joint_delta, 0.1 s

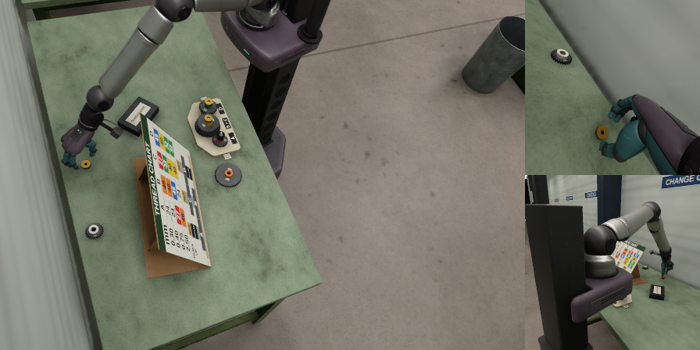R joints -3 74 0 58 20 12 -25, 766 73 47, 0 0 -100, 98 18 0, 45, tips 15 17 125, 24 77 125, 6 77 125, -10 40 66, -21 39 60. Torso joints 826. Base. Camera 902 836 1335, -41 -28 -87, -78 59 18

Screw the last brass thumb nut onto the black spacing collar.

R502531507482498486496492t500504500i500495500m500495500r500500500l500500500
